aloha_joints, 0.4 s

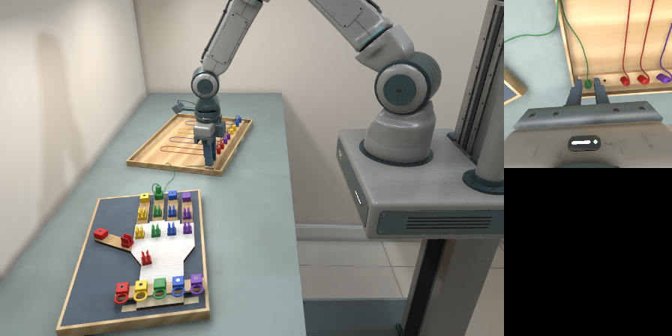R joints 35 45 19 110 -29 30 17, 513 -164 35, 0 0 -100, -23 -97 0, 22. Torso joints 573. Base. Camera 389 839 569, 1 -87 -49, -100 0 -1
[0.609, 0.791, 0.335, 1.911, -0.499, 0.519, 0.301, 0.20, 0.573, 0.000, 0.000, 0.000]

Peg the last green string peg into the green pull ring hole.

[0.608, 0.792, 0.335, 1.910, -0.499, 0.519, 0.301, 0.00, 0.573, 0.000, 0.000, 0.000]
